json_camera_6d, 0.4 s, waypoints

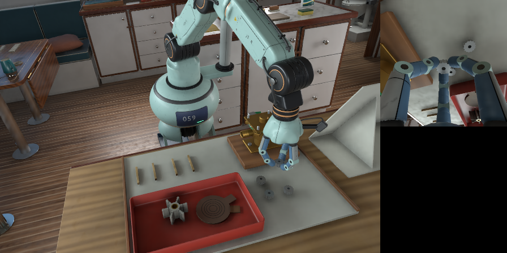R 242 95 747, 9 82 56, -58 51 -64, 18, tips 0 -17 146, 15 8 146, -15 9 146. Base. Camera 593, -8 -82 -56
{"arm": {"position": [0.242, 0.095, 0.747], "rotation": [0.809, 0.268, -0.523, -0.580, 0.506, -0.638], "gripper": 0.018, "thumb": [0.000, -0.017, 0.146], "index": [0.015, 0.008, 0.146], "middle": [-0.015, 0.009, 0.146]}, "base": [0.000, 0.000, 0.000]}

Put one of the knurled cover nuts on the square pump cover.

{"arm": {"position": [0.236, 0.048, 0.719], "rotation": [0.987, -0.148, 0.056, 0.130, 0.549, -0.825], "gripper": 0.004, "thumb": [0.000, -0.006, 0.141], "index": [0.000, 0.002, 0.138], "middle": [0.001, -0.001, 0.138]}, "base": [0.000, 0.000, 0.000]}
